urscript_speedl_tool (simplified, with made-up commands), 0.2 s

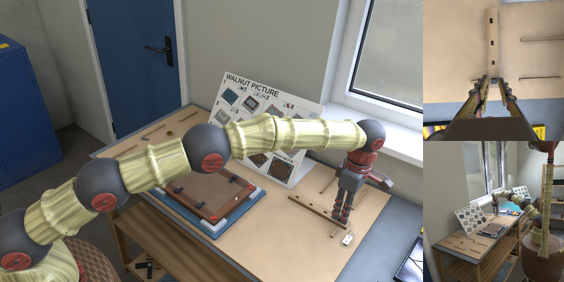R 377 756 681, 0 100 0, 68 0 73, 26. Camera 1597, -1 58 81, 100 2 0

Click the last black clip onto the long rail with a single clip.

speedl(in_tool([-0.003, 0.000, 0.032, 0.00, 0.00, 0.00]), a=5)
rq_move(205)
